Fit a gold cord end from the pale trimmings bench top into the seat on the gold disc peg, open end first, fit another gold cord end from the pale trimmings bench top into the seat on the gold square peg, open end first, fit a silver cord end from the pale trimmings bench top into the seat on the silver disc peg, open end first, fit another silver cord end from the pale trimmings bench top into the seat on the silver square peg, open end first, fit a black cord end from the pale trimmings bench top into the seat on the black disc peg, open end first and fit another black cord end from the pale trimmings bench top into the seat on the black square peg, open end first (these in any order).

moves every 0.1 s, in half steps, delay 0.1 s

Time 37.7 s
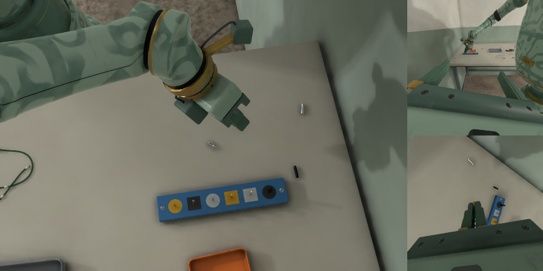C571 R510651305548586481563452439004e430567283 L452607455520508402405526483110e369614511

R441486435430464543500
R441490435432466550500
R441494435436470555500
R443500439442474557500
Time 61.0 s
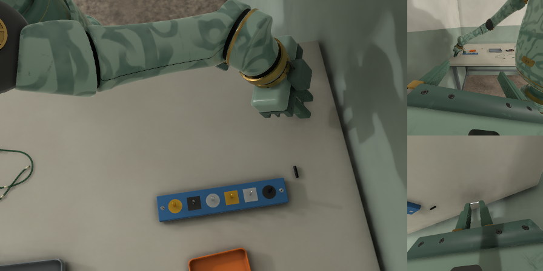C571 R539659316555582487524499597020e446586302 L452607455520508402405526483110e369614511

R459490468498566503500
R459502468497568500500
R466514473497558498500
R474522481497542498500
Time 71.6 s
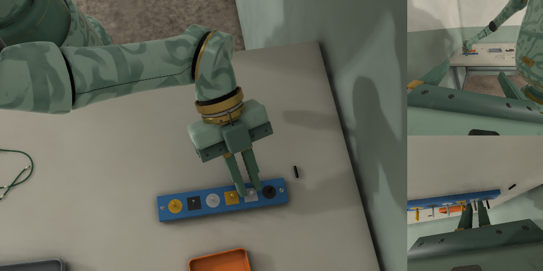C571 R515659281531562428592500540013e439589299 L452607455520508402405526483110e369614511

R498492503
R496480505
R495466511
R492458519
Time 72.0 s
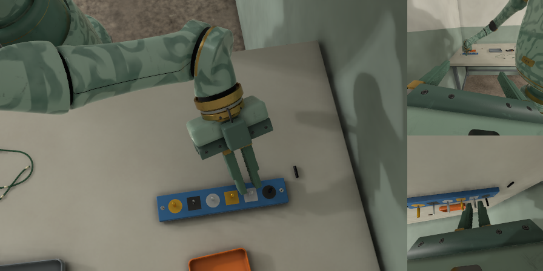C571 R514657282531563428592500540013e438588298 L452607455520508402405526483110e369614511

R492462519
hold
R497494500
hold
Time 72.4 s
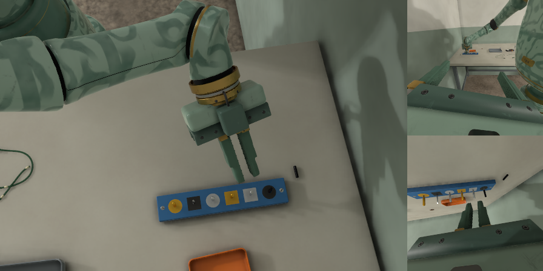C571 R513651285531563428592500540013e437586295 L452607455520508402405526483110e369614511

hold
R503486502508504489523
R508474503518512478500
R513474502533522465500
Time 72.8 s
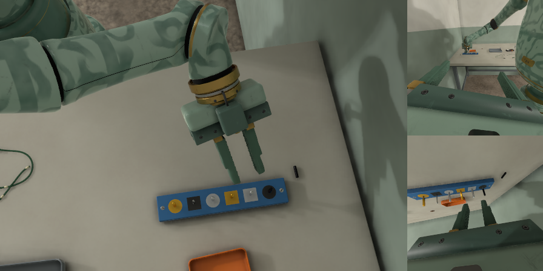C571 R514649285533564430592494538036e437585295 L452607455520508402405526483110e369614511

R518484503546528454500
R524490505556536449500
R525496506564540450500
R525502506567544452500
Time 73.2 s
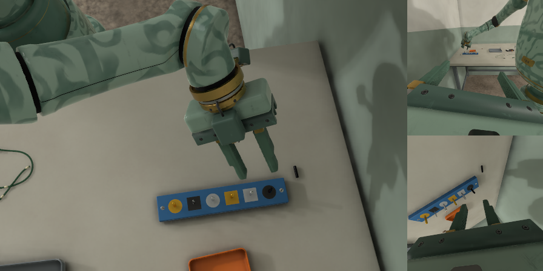C571 R518646286541574446589456508036e434580290 L452607455520508402405526483110e369614511

R525504506570546454500
R527508507573548461500
R527512507573550467500
R527516507574550472500
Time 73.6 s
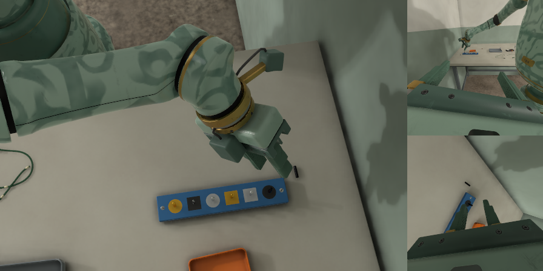C571 R523647287550581470566442453036e431577287 L452607455520508402405526483110e369614511

R527518507575550478500
R528520505573548484500
R527524507569546490500
R524526508558538495500
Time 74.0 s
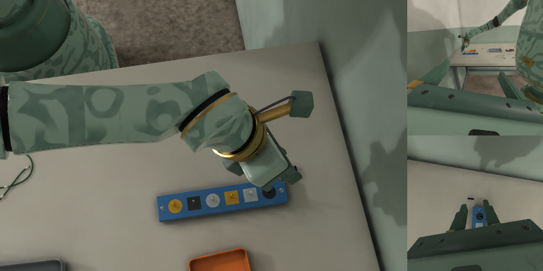C571 R529651289556583496534473410036e431580288 L452607455520508402405526483110e369614511

R520526507544526497500
R512524504526516499500
R506516502511508498500
R502508501503502500500
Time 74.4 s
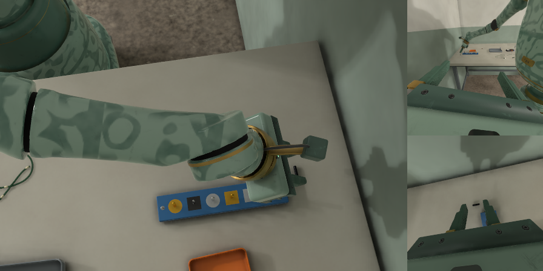C571 R533657290557582509516499401036e434587294 L452607455520508402405526483110e369614511

R500504500
hold
hold
hold
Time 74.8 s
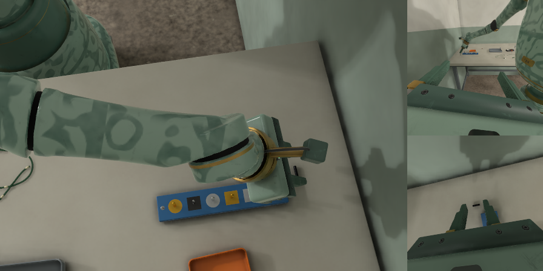C571 R533658290557582509516500401036e435588295 L452607455520508402405526483110e369614511

R507514500
R516528502
R516530505
R509524501
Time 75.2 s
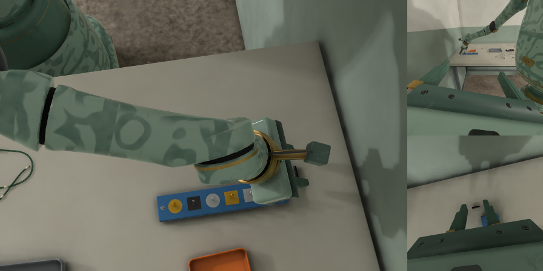C571 R535662290557582509517500401036e437590298 L452607455520508402405526483110e369614511

R502516501
R500508500
hold
hold
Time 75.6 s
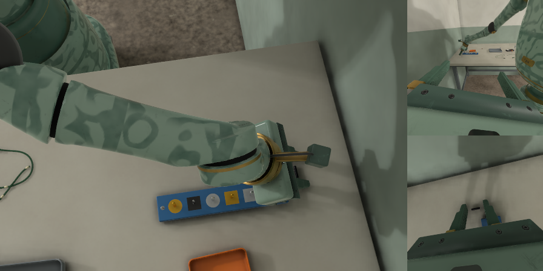C571 R536664290557582509516499401036e440592302 L451607455520508402405526483110e369614511

R500502500500500500464
hold
hold
hold
hold
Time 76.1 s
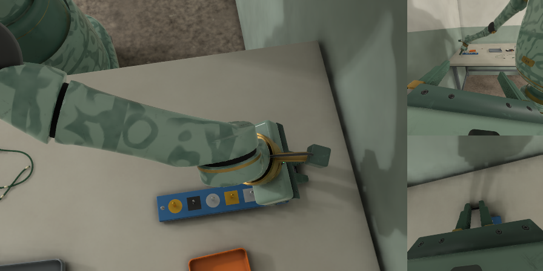C571 R536664290557582509516500401020e440592302 L452607455520508402405526483110e369614511

hold
R500496500
R499488502
R494478508
R485472517
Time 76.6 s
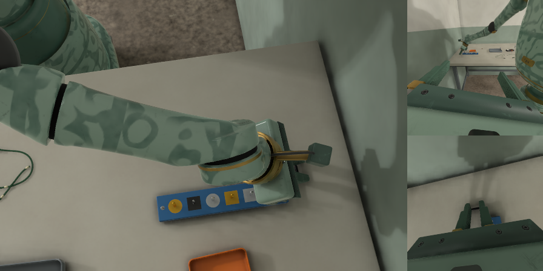C571 R536663290557582509516499401020e439592301 L452607455520508402405526483110e369614511

R471476533
R459486547
R460502548
R470512538
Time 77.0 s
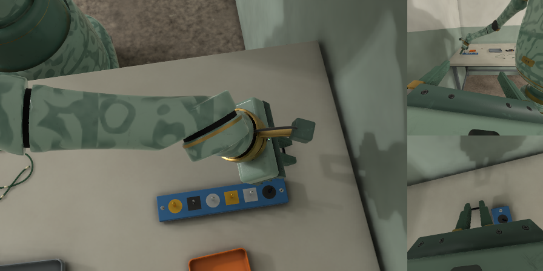C571 R530659298557582508516499401020e432588294 L452607455520508402405526483110e369614511

R484516523
R493512510
R496512502
R498514499
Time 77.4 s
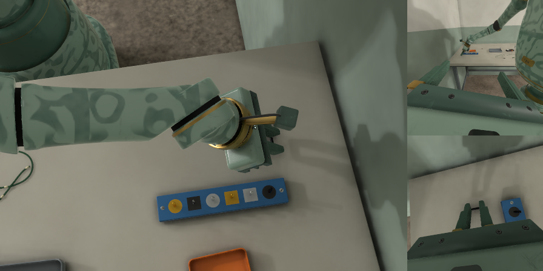C571 R527662302557582509516500401020e429588292 L452607455520508402405526483110e369614511

R500512500
R502508501
hold
hold
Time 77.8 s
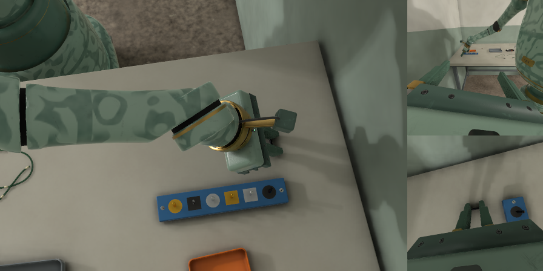C571 R527664302557582509516500401020e429590293 L452607455520508402405526483110e369614511

R498500499500500500517
hold
hold
hold
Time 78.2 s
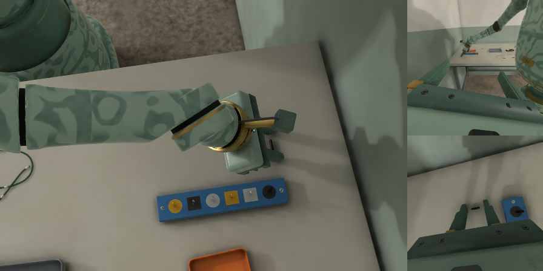C571 R526664302557581509516500401037e429590293 L452607455520508402405526483110e369614511

R499498502
R499486502
R500474500
R500478500
hold
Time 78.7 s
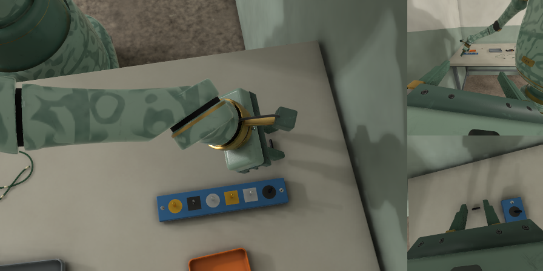C571 R526662302557581509516499401037e429588292 L452607455520508402405526483110e369614511

hold
hold
R499482502489494502488
R499466502476484505500
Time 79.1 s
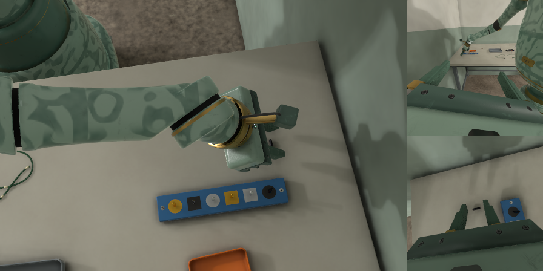C571 R526661302557582509517499401037e429587292 L452607455520508402405526483110e369614511

R496464505457470511500
R495470506443458518500
R496478509434450524500
R497484508432446530500
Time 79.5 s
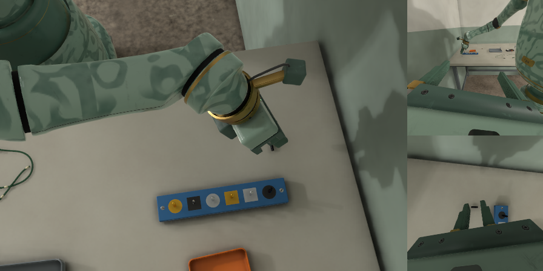C571 R526654303549587493541470414025e431583290 L452607455520508402405526483110e369614511

R496490509431442537500
R496494509434442544500
R497498508438442549500
R497502508443444552500
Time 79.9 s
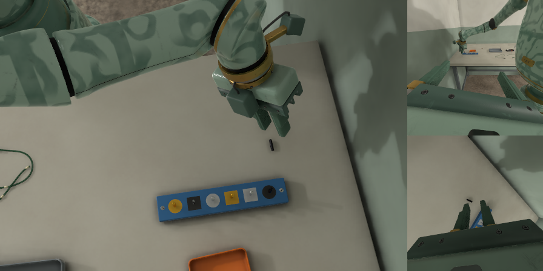C571 R525652304534588467579454459025e440585296 L452607455520508402405526483110e369614511

R495506506449446557500
R495512506455452556500
R496518502465460549500
R498520499474470540500
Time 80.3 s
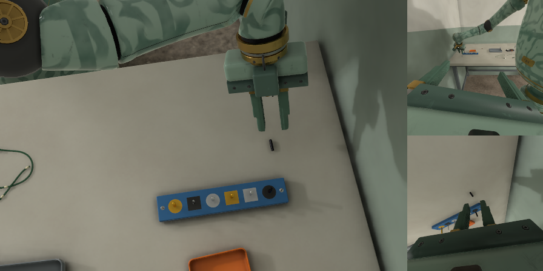C571 R524654305517582446598483504025e449588308 L452607455520508402405526483110e369614511

R498518496484484525500
R500514497493494513500
R498510499
R499506502500498500500
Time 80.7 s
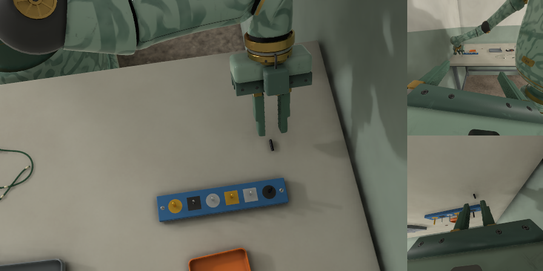C571 R524658305510579439599500516025e454590316 L452607455520508402405526483110e369614511

hold
hold
hold
hold
R501514488
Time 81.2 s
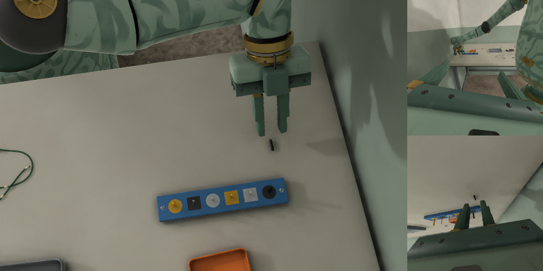C571 R524658305510579439599500517025e454591316 L452607455520508402405526483110e369614511

R504528481
R505530484
R503522492
R500514497
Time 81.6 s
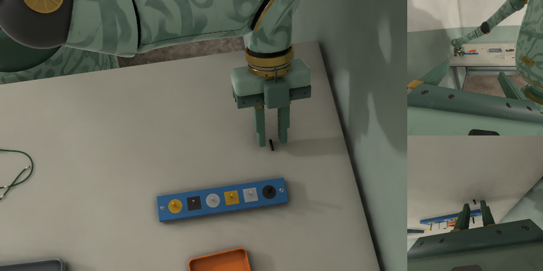C571 R525663302510579439599500517025e455592318 L452607455520508402405526483110e369614511

R498508499
hold
hold
R500504500500500500476
hold
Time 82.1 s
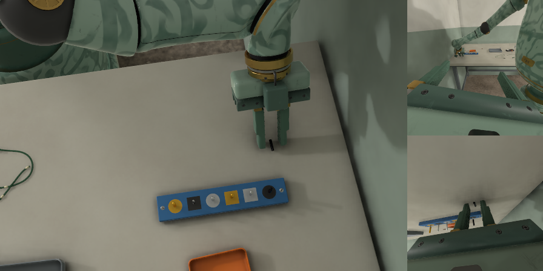C571 R525664302510579439599500517025e455592319 L452607455520508402405526483110e369614511

hold
hold
R498504499
hold
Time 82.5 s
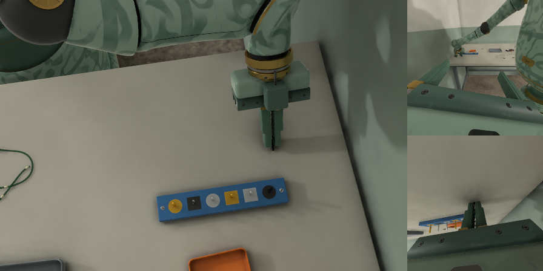C571 R525664302510578439599500517004e455592319 L452607455520508402405526483110e369614511

hold
R498498499
R498488499501502498500
R494474495503510490500
R485462489504522478500
